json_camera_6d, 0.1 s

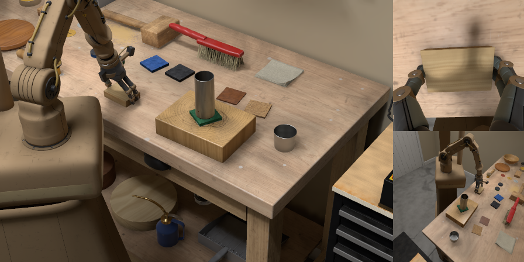R -218 -113 1909, 19 63 75, 77 38 -51, 85, tips 0 -50 123, 10 49 124, -10 49 123. Camera 1986, -3 -78 -62
{"arm": {"position": [-0.218, -0.113, 1.909], "rotation": [0.604, -0.679, 0.418, 0.775, 0.376, -0.508], "gripper": 0.085, "thumb": [0.000, -0.050, 0.123], "index": [0.010, 0.049, 0.124], "middle": [-0.010, 0.049, 0.123]}}

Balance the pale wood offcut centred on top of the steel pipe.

{"arm": {"position": [-0.215, -0.117, 1.902], "rotation": [0.607, -0.677, 0.416, 0.772, 0.378, -0.511], "gripper": 0.071, "thumb": [0.000, -0.039, 0.124], "index": [0.010, 0.041, 0.124], "middle": [-0.010, 0.041, 0.124]}}
